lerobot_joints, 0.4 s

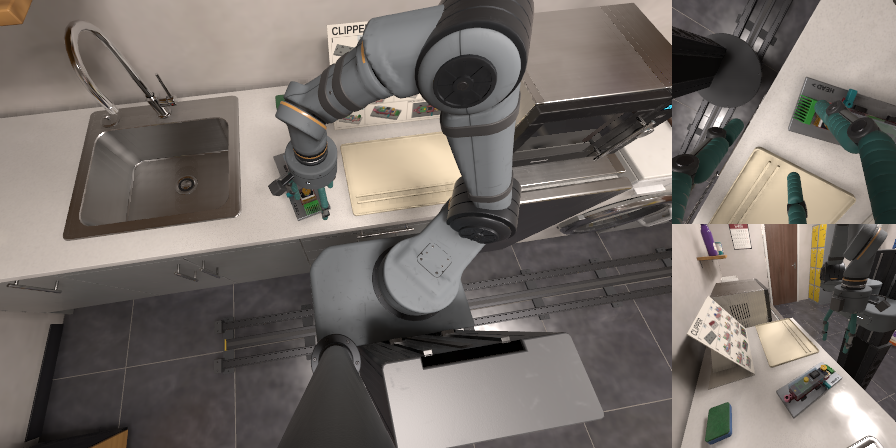R joints 54 -116 22 114 -14 51 65, 308 161 151, 1 0 -100, 28 96 0, 90. Torso joints 869. Base. Camera -5 160 767, 36 -5 -93, -15 -99 0
{"j1.pos": 53.9, "j2.pos": -115.6, "j3.pos": 21.9, "j4.pos": 114.2, "j5.pos": -13.6, "j6.pos": 50.8, "j7.pos": 64.7, "grip.pos": 71, "t1.pos": 869.5, "forward.pos": 0.0, "left.pos": 0.0, "turn_left.pos": 0.0}

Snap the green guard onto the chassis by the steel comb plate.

{"j1.pos": 53.8, "j2.pos": -116.1, "j3.pos": 20.4, "j4.pos": 114.9, "j5.pos": -14.0, "j6.pos": 52.4, "j7.pos": 64.7, "grip.pos": 71, "t1.pos": 869.4, "forward.pos": 0.0, "left.pos": 0.0, "turn_left.pos": 0.0}
